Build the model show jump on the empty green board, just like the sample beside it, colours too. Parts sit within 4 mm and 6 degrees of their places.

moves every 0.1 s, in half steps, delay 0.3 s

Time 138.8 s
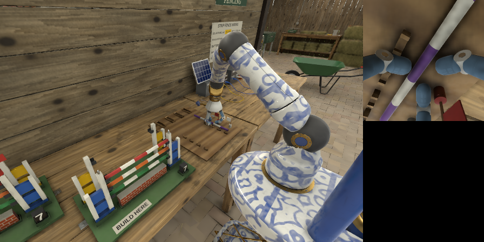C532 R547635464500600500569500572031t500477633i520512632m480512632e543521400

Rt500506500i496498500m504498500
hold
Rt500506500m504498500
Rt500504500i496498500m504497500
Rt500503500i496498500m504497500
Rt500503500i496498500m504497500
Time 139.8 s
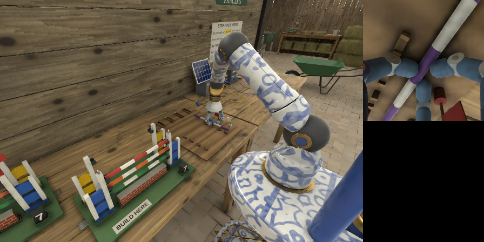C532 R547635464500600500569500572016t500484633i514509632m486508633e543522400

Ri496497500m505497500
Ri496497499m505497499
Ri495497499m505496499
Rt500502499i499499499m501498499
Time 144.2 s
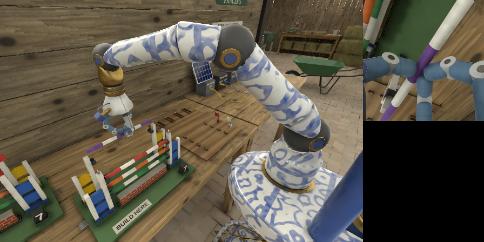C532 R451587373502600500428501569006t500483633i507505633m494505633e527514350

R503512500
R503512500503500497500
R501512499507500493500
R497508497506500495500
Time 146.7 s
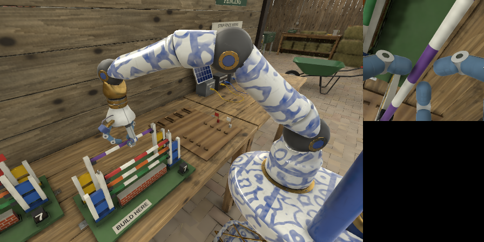C532 R451597372501600499428501569029t500477633i519511632m481511632e526515350

R500486500
R501478501
R501476501
R500482500
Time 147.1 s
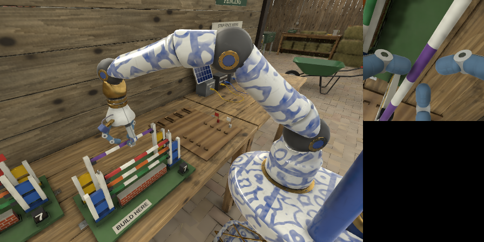C532 R451596372501600499428501569031t500476632i520512632m480511632e527515350

R500492500
hold
hold
Rt500498503i502501503m499501503
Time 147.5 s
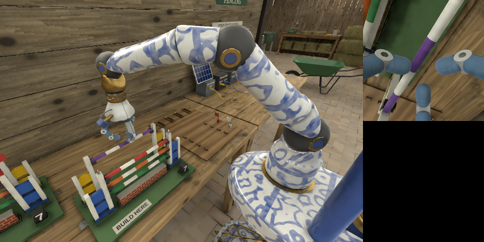C532 R451592372501600499428501569031t500476632i520512632m480511632e527514350

Rt500486511i512507511m488507511
Rt500469515i531518516m469518516
Rt500455512i544525512m456525512
Rt500460505i539523504m461523504
Rt500474499
Rt500485497m490506497
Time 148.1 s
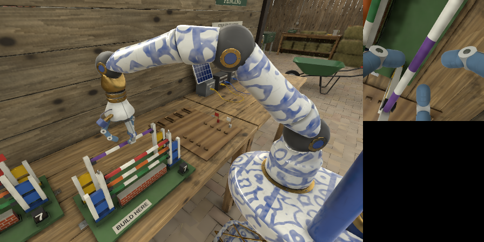C532 R451592372501600499428501569058t500463643i532518643m468518643e527514350

Rt500493498
hold
hold
R511488503t500510501i496497500m505497500
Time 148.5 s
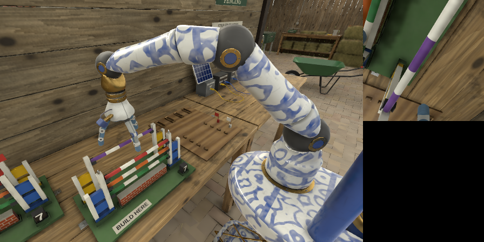C532 R451592372501600499428501569142t500422647i570541647m430540648e527514350

R522476509t500513500i491494499m510494500
R538464517t500512500i491495500m510494500
R550460524t500507499i491495499m509495499
R561460533t500505500i490495500m509495500
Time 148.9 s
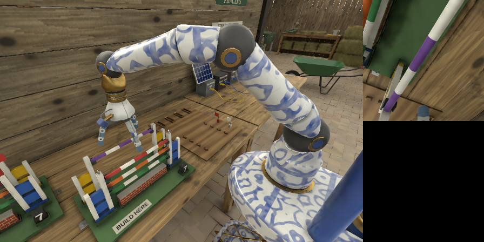C532 R452591373501600499428501569142t500420647i570540647m430540647e528514351

R566464539t500504500i491495500m510495500
R569472542t500505500i490494500m510494500e552462503
R569478545t500506500i490494500m510494500
R569486548501498499500t500507500i490494500m510494500
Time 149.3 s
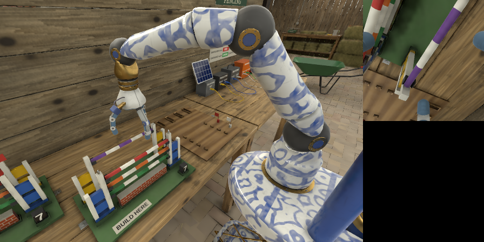C532 R462583378500600499428501569117t500434647i558533647m443533647e538505352

R570492549t500508500i490494500m510494500
R570496549t500508500i490494500m510494500
R570500552t500508500i490494500m510494500
R569504553t500508500i490494500m511494500
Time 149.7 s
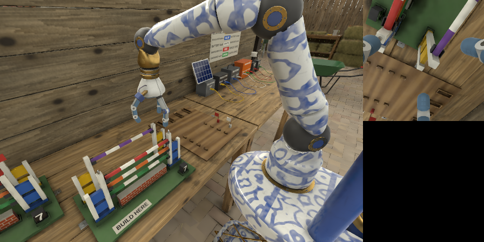C532 R478578387500600499427501569094t500441647i546526647m454526647e549497353

R567506552t500509500i489494500m511494500
R567510552t500512500i489494500m511494500
R567514552t500512500i490494500m506496500
R567516552t500512500i495497500m505497500
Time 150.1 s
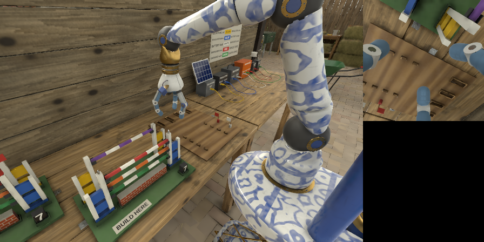C532 R494578398500600499427501568070t500450647i534520647m466520647e559493356

R565516552503500500500t500512500i496498500m503498500
R565520552t500501499i497498499m503498499
R566522553t500504498i493496497m508496497
R566524553t500504500i500500499m501500500
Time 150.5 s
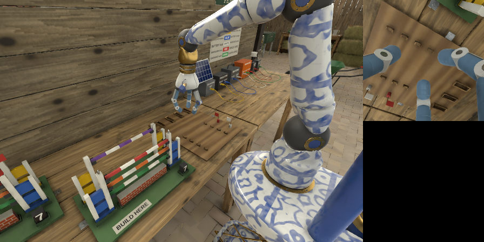C532 R509581409500600499427501568044t500464647i523513647m476514647e566491359

R565526552t500503501i501501501
R563526550t500503501
R563528550501498499500t500501500i499500500m501499500
R563530550t500505498i494496497m506496497
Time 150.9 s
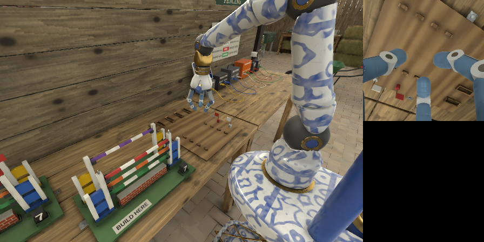C532 R523586420500600500427500568032t500471646i519511645m481511645e569490362

R563530550t500502500i501500500m499500500e484510523
R563530550
R563532550
R565534549
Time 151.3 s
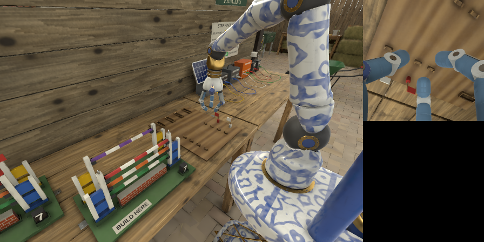C532 R537593431500600500426500568031t500474646i519511646m481511646e568491366

R563536548
R562536546
R562536546
R558536542
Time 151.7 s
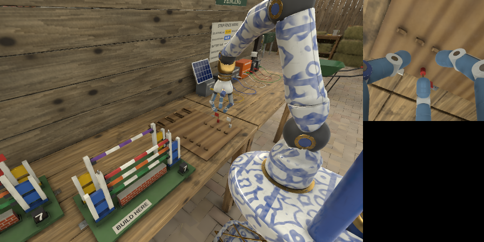C532 R552600441500600500427500568034t500475647i521512647m479512646e565494374

R548534534
R532530522
R518524511
R507512504
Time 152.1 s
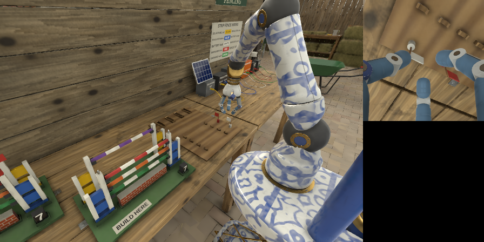C532 R565608451500600500427500568034t500475647i522512647m478512646e564498385

hold
hold
R499512496
R499528493
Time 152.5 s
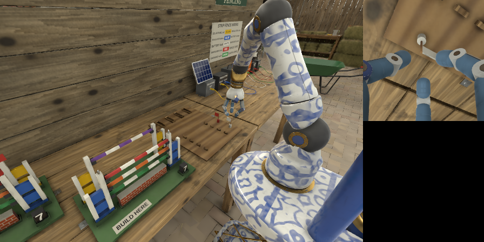C532 R570613454500600500427500568034t500475647i522512647m478512646e564501390

R499540490
R500544492e487516518
R500546494e487520521
R499544499e491520522
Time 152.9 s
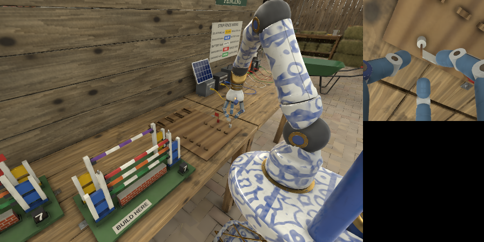C532 R570616453500600500426500568034t500475647i522512647m478512646e563502391

R500538500e495516521
R500530500e496514520
R500516500e498508510
R500506500e500504503
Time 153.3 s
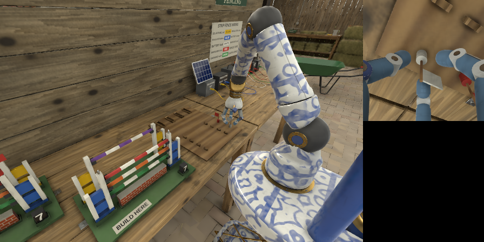C532 R570626452500600500427500568034t500475647i522512647m478512646e561506395

hold
hold
Rt500503500i497499500m502499500
Rt500505500i495498500m504498500
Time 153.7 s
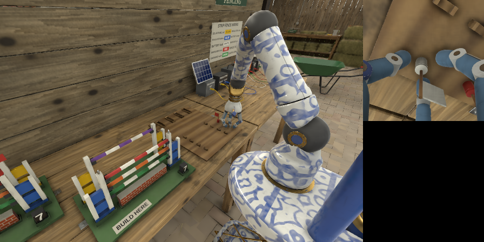C532 R570630452500600500427500568034t500475647i522512647m478512646e560508398

Rt500505500
Rt500505500i495497500m504498500
Rt500505500i496497500m504498500
Rt500505500i496497500m504498500
Rt500505500i495497500m504497500
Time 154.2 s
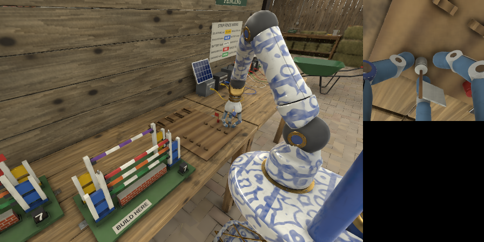C532 R570630452500600500427500568025t500480647i518511647m482511647e560508398

Rt500505500i495497500m504497500
Rt500501500i495497500m504497500
Rt500499500i495497500m500500499
Ri497498499m500500499
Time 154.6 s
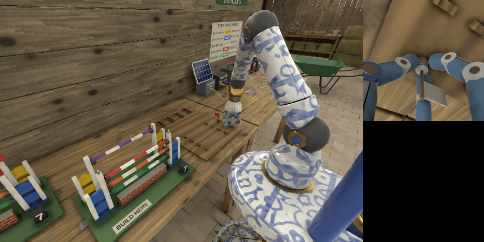C532 R570630452500600500427500568015t500485647i513507647m486508647e560508398

Rt500506497i496498497m505497497
Rt500508497i496498497m507496497
Rt500506498i498499498m506496498
Rt500505498i497498498
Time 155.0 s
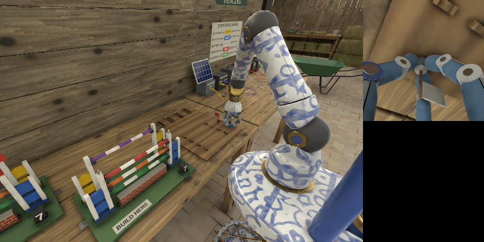C532 R570630452500600500427500568012t500484647i509505647m486508647e560508398

Ri496497498
Rm505495497
R500496500
R500482500
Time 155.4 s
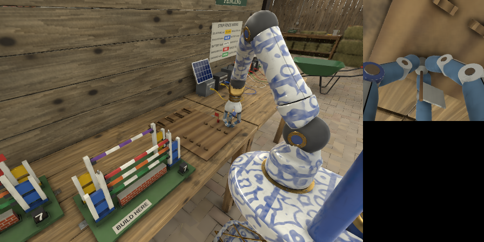C532 R570630452500600500427500568011t500486647i509506646m487508647e560508398

R497466497
R488460484
R474458469500498500500
R454456450500492500500
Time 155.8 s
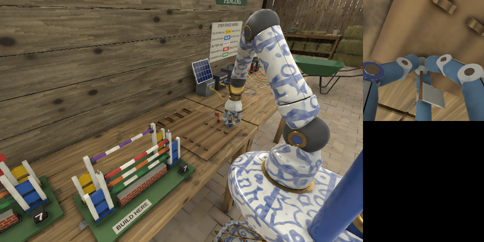C532 R570628452500600500427500568010t500486647i509505646m487508647e561507397

R440454436500486500500
R435454430500478500500t500506498m506494497
R433454428497472500500t500507497i495497497m507494496
R432452427497468500500i494496497m507493496
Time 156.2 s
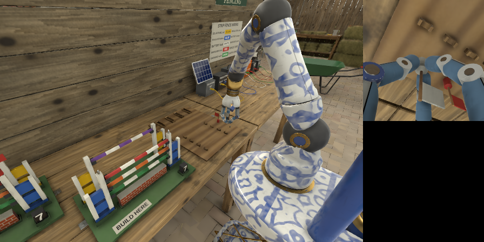C532 R562618444500600501424499565010t500486647i509505646m487508647e561500387

R432452427500464500500
R432454427500464500500
R433456425499466499500
R432456427497466500500
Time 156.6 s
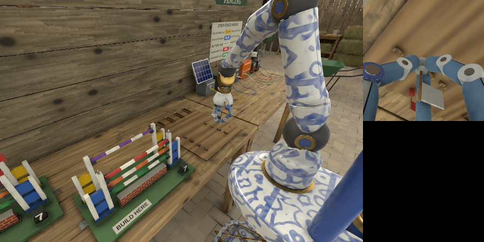C532 R547608429500600501412500547010t500486647i509505646m487508647e566493371

R432454427497464500500
R432456427499464501500
R432458427499466501500
R431458425500466500500
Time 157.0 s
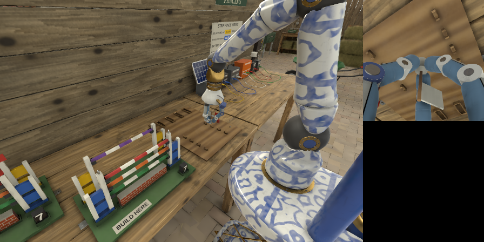C532 R534599415500600501403500525010t500486647i509505646m487507647e574489361

R431460425499466499500
R429460427497464500500
R429464427497464500500
R431466425499464501500i496497497
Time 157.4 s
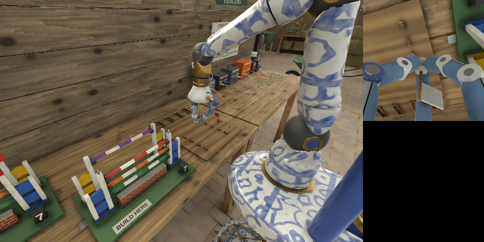C532 R517589397501600501400501495010t500486647i509505646m487507647e577488357

R429466424499466501500
R428468425499466501500e460508483
R426472427499466501500
R426476424500464500500
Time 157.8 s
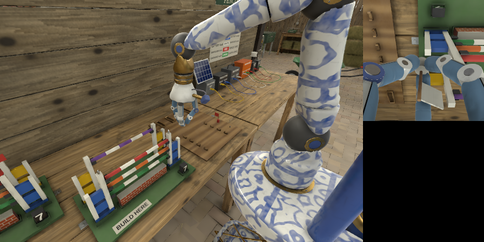C532 R501580381501600501405501468010t500486647i509505646m487507647e573489355

R426478427500464500500
R425482425499466501500
R424486424499470501500
R422492425499478501500
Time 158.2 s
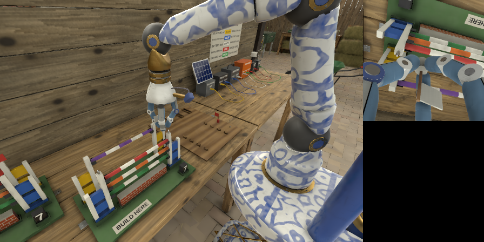C532 R484574365501600501417502444010t500486647i509505646m487507647e563491351

R422496428499486501500
R422502425499492501500
R422510428
R426520432t499507497i497497498
